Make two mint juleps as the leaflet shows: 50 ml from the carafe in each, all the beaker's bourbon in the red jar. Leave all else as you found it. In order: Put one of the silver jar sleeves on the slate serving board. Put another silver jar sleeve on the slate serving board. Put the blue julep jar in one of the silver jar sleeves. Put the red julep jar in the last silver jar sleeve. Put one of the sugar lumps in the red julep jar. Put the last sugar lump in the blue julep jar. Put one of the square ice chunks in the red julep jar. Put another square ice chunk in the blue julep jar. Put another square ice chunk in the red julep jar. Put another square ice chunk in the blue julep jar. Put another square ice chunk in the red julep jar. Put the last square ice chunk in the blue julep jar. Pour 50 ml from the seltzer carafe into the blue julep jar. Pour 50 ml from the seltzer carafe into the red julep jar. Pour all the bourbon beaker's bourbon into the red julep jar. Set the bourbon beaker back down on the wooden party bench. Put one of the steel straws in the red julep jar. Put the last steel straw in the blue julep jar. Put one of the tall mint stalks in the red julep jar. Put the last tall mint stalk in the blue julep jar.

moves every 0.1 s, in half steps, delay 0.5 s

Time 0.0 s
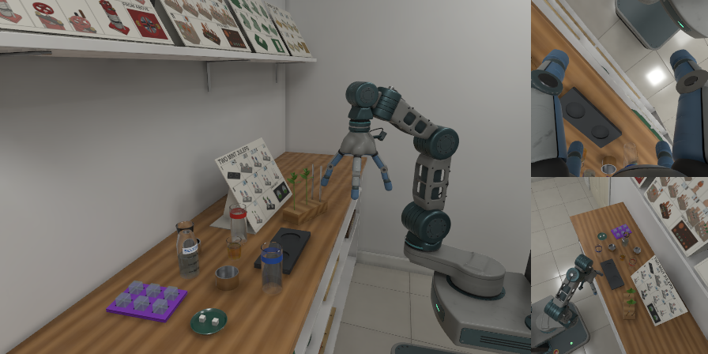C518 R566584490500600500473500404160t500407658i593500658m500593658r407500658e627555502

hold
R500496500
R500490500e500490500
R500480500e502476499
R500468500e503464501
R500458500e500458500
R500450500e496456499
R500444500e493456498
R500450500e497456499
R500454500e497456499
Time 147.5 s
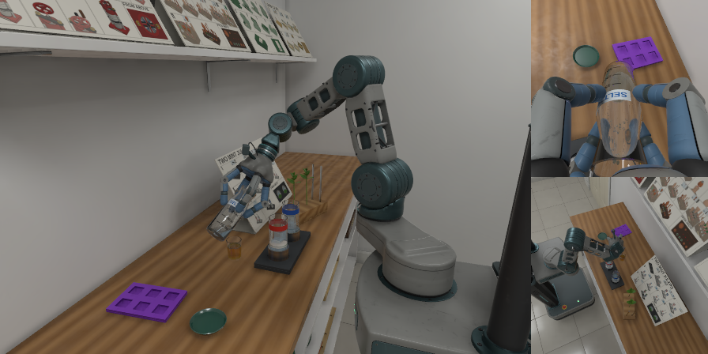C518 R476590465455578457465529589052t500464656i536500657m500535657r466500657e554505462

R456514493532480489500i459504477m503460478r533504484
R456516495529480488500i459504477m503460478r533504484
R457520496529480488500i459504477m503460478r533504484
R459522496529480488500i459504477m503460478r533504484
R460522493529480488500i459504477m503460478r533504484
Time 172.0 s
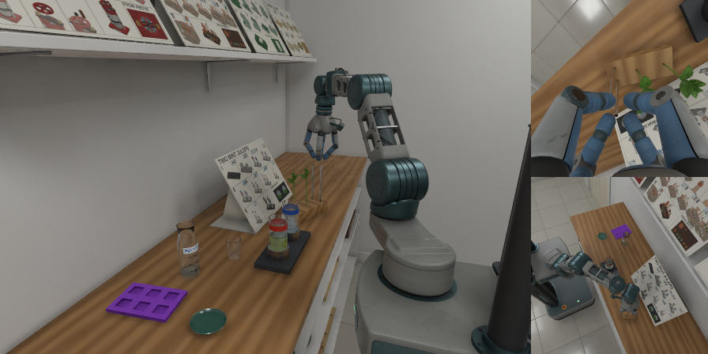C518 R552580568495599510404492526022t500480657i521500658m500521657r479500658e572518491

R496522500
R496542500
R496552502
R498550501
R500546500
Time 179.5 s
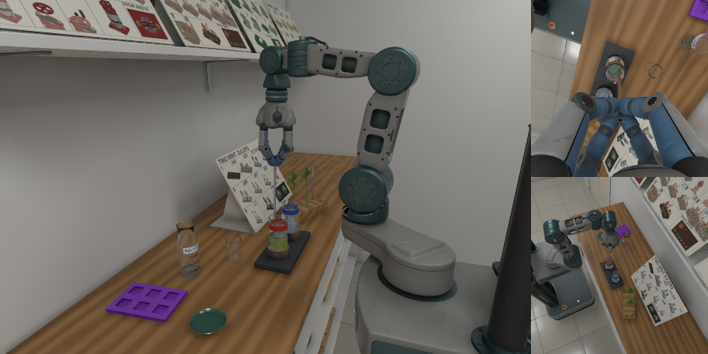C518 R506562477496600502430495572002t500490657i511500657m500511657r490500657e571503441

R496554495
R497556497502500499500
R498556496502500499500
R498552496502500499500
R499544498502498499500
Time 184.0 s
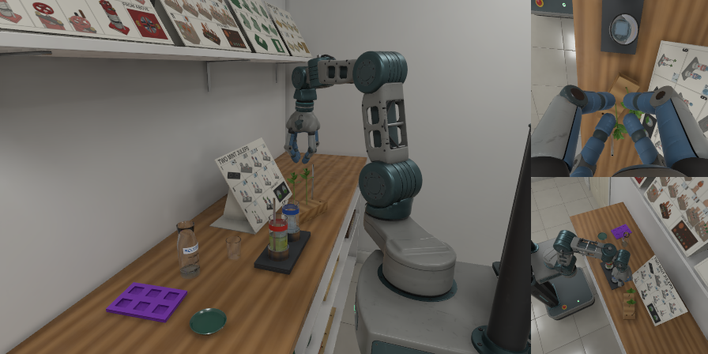C518 R531574534496600509453490588022t500479657i520500657m500520657r480500657e567505465

R534508601507516501500
R527506584506514499500
R518502562504510500500
R506502534503506501500
hold
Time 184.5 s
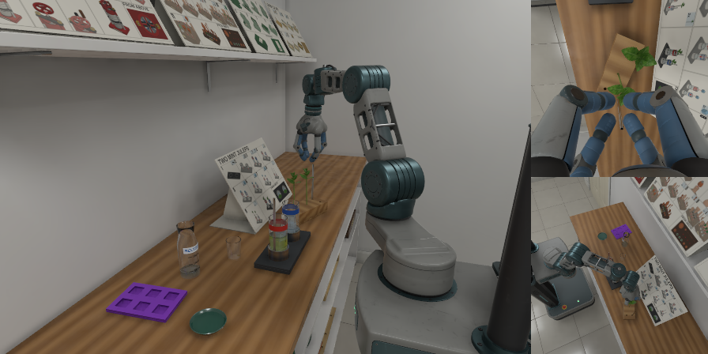C518 R541579562496599512468487594022t500479657i520500657m500520657r480500657e565514485

R498498501
hold
hold
R497520503
R496540506
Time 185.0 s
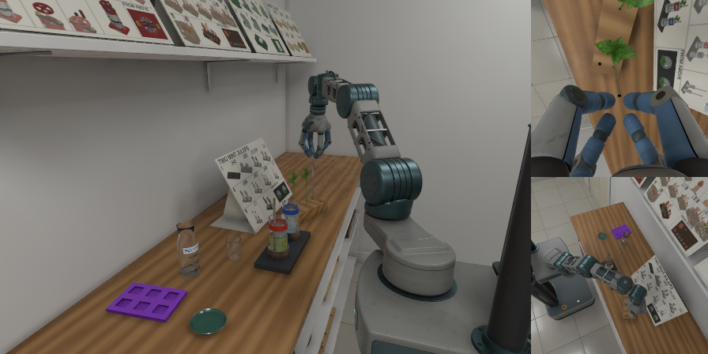C518 R546580575497599515475485596022t500479657i520500657m500520657r480500657e564524496

R498554505e506506504
R500554504e508506503
R501546502e505504502
R498536501e503502501
R499520498
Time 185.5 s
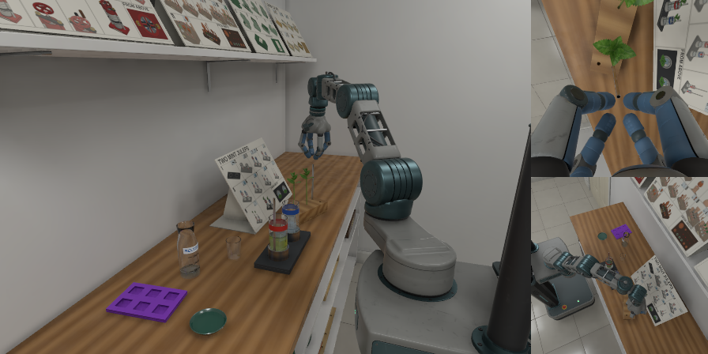C518 R545584576497599515475485596022t500479657i520500657m500520657r480500657e564524496

hold
hold
hold
hold
Rt500504500i495500500m500495500r505500500
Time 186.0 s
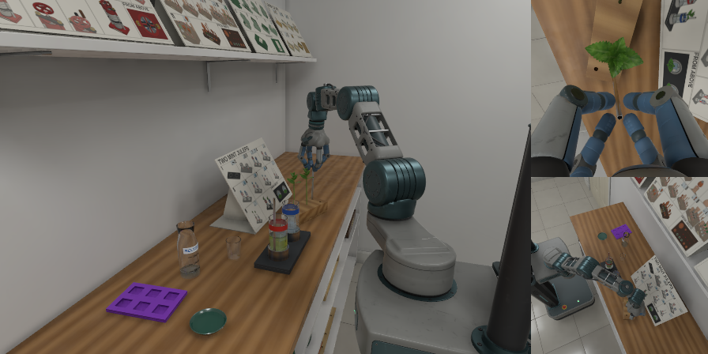C518 R545595577497599515475485596022t500479657i520500657m500520657r480500657e565525497

hold
Ri495500500r505500500
Rt500504501i495500500m500495500r505500500
Rt500504501i495500500m500495500r505500500
Rt500504500i495500500m500495500r505500500
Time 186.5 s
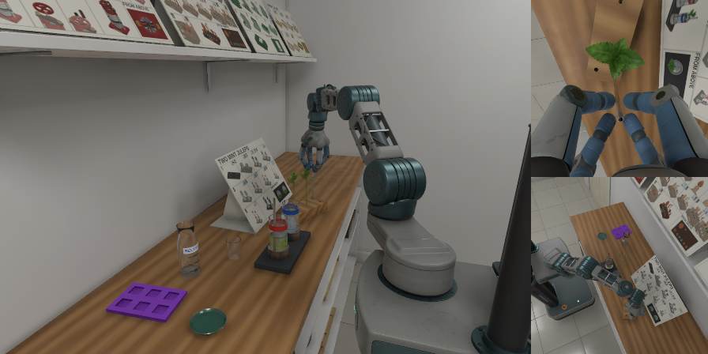C518 R545595576497599515475485596021t500480657i520500657m500520657r480500657e565525497

Rt500506500i495500500m500495500r505500500
Rt500506500i497500500m500495500r503500500
Ri500500499m500499499r500500499
Rt500503498i494500497m500494497r506500497
Rt500505496i489500494m500489494r511500494
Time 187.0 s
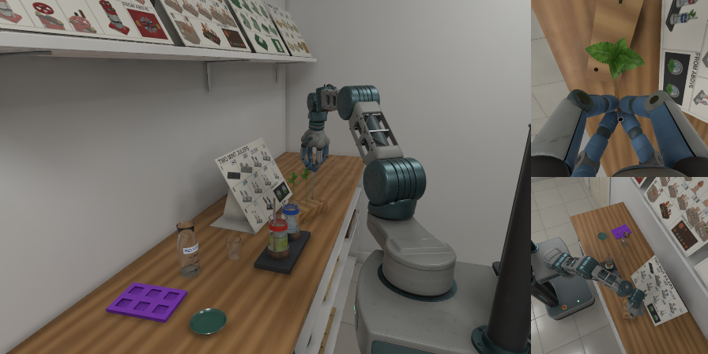C518 R545595576497599515475485596007t500486658i512500658m500513658r488500658e565525497

Rt500507494i485500492m500484491r515500492
Rm500485492
Ri487500493m500486492
Rt500506497m500487493r513500493
hold
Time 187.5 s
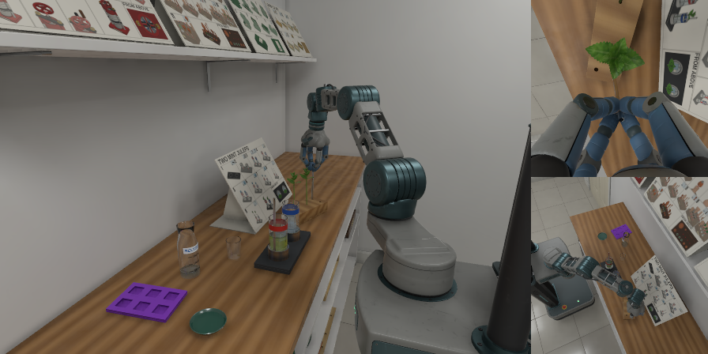C518 R545595576497599515475485596003t500489658i511500658m500512658r489500658e565525497

hold
R500472500
R500446500
R500434500
R502438495499502498500
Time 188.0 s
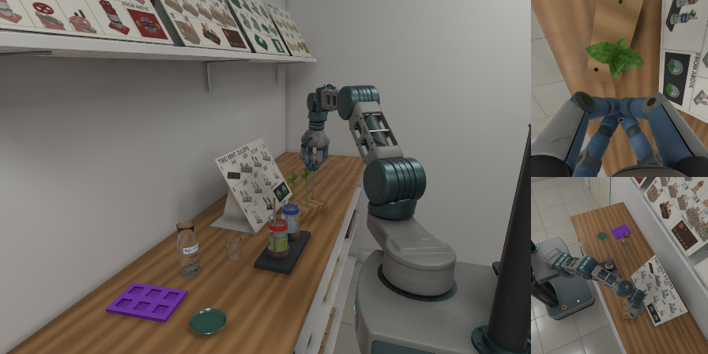C518 R545595576497599515475485596002t500489657i510500657m500511658r490500657e565525497

R515446479493508499500
R526450454488514498500
R538454430484520498500i487501493m500486492r513501493
R534456412482522499500
R521460400480522498500
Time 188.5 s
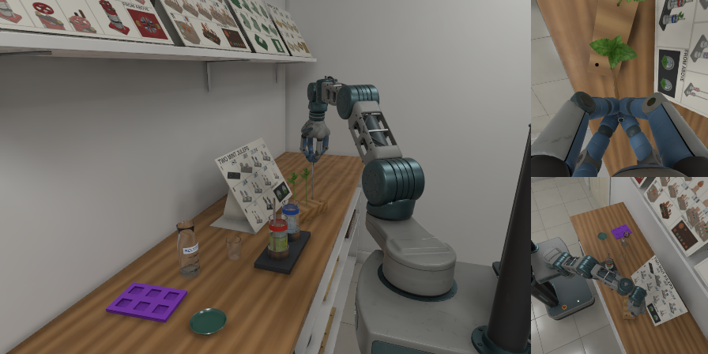C518 R546582576497599515475485596002t500489657i510500657m500511658r490500657e564524496

R503466394480520498500e514464446
R479472394480516498500
R464478396480516498500i487501493r513501493
R450478397480514498500i487501493r513501493
R446480399479510496500i487501493r513501493
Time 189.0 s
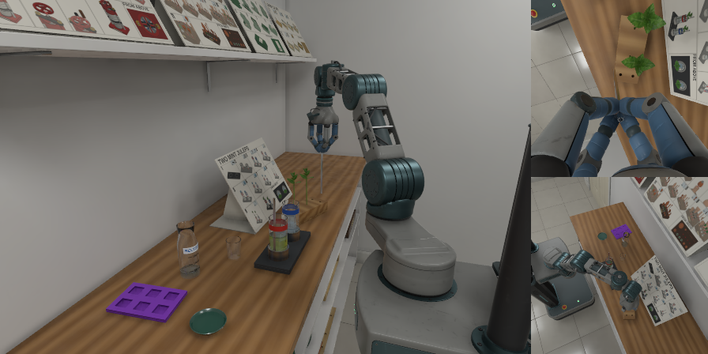C518 R553569555500600501493499600002t500489657i510500657m500511658r490500657e568514486

R451478399479508496500i487501493r513501493
R457476403481508497500i487501493r513501493
R464478420484506498500i487502493r513502493
R474482439488504498500i487502493r513502493
R489492468493502499500i487502493r513502493
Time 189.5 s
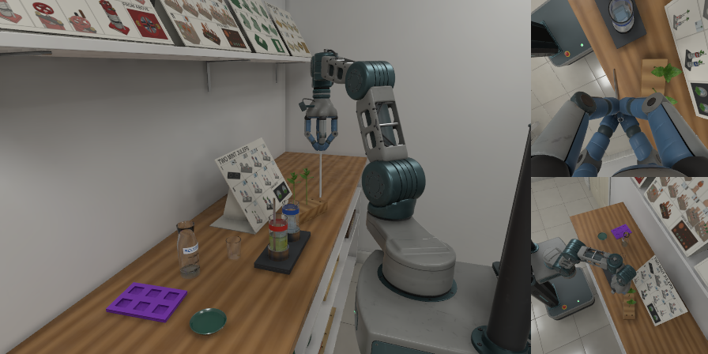C518 R543563531500599486505514599002t500489657i510500657m500511658r490500657e565508473

R496498486i487502493r513502493
R499500498i487502493r513502493
R498500501497500499500i487502493r513502493
Ri487502493r513502493
Ri487502493r513502493
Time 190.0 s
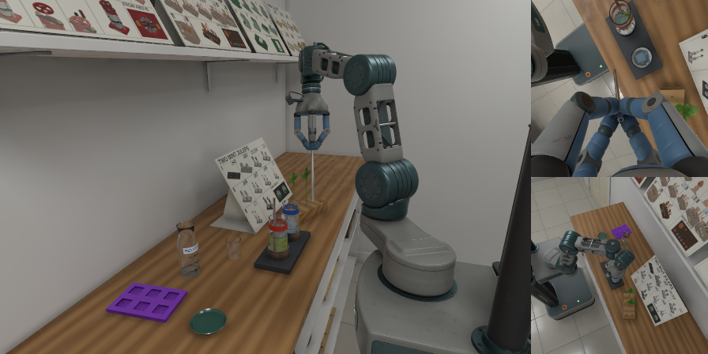C518 R535558512501597475509524596002t500489657i510500657m500511658r490500657e563505465

Ri487502493r513502493
R495498498505496502500t500505497i487502493r513502493
R482498494512490503500i487502493r513502493
R469496487521484504500i487502493r513502493
R458494483527478506500i487502493r513502493e510490457
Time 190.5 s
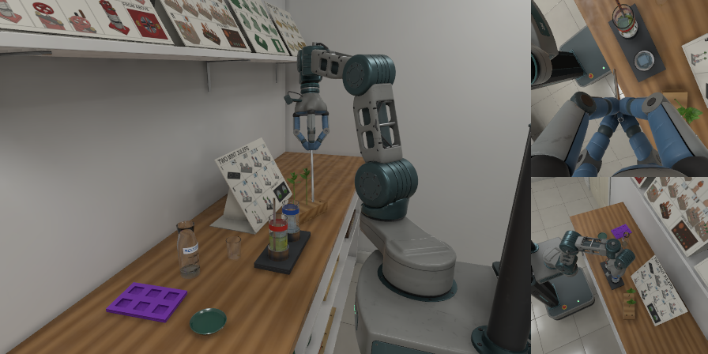C518 R535558512502597474510526596002t500489657i510500657m500511658r490500657e563505465

R454492485529474507500i487502493m500486492r513502493
R457492486531474506500i487502493r513502493
R457496486529476507500i487502493r513502493e531494470
R459498485527478508500t500505498i487502493r513502493e539498484
R470506491522484506500i487502493r513502493e539498490
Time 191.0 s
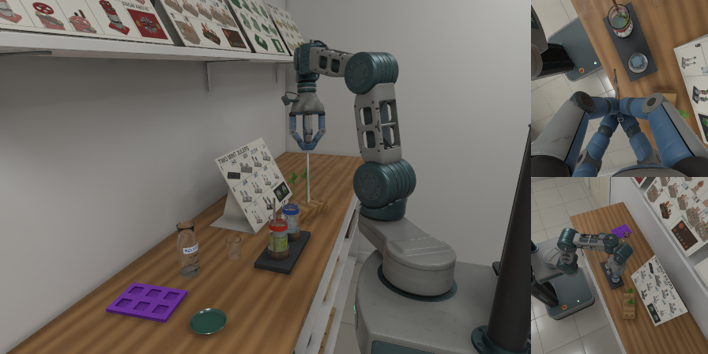C518 R529558510501599487498513599002t500489657i510500657m500511658r490500657e563503459

R479518496516490506500i487502493r513502493e536498493
R485534500509494505500i487502493r513502493
R493546503i487502493r513502493
R495550504i487502493r513502493
R494554502i487502493r513502493
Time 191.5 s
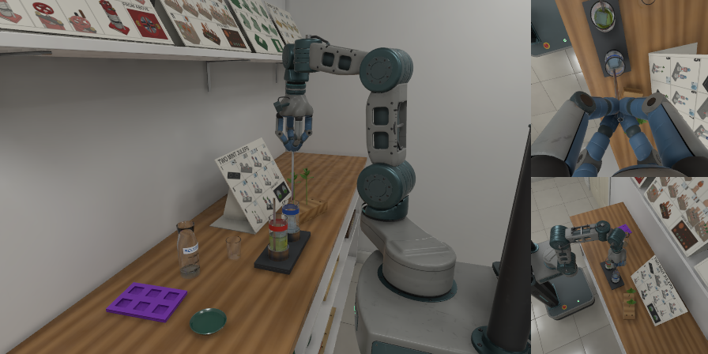C518 R519558508496599512478488597002t500489657i510500657m500510657r490500657e570502451

R497556503498500501500i487502493r513502493
R499558503497500499500i487502493r513502493
R497558503497500499500i487502493r513502493
R497560503497500499500i487502493r513502493
R499556503i487502493r513502493
